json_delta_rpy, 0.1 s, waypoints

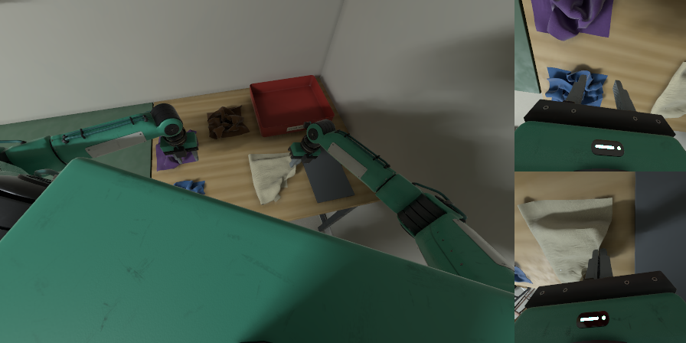R 565 9 43, -15 27 -95, 47 -83 -31, 2. L 413 391 130, -1 1 -100, 50 -87 -1, 50. Base. Head 18 62. Camera 116 22 779, 44 14 -88, 31 -95 0

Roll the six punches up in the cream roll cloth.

{"right": {"position": {"x": 1.0, "y": 0.5, "z": -4.9}, "rotation": {"roll": -0.2, "pitch": -0.2, "yaw": 0.0}, "grip": 0.00}, "head": {"pan": -0.1, "tilt": 0.0}}
